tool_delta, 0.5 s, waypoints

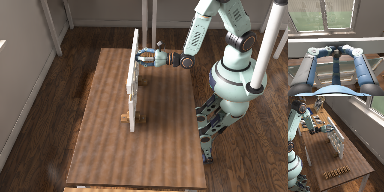R -33 771 1006, -99 5 13, 14 51 85, 5, tips 0 -9 143, 8 7 144, -9 6 144. Base. Camera 1097, 0 72 69, 100 0 0

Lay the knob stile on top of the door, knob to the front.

R485511500501500499498t499505498i479490484m519496489 B500500500
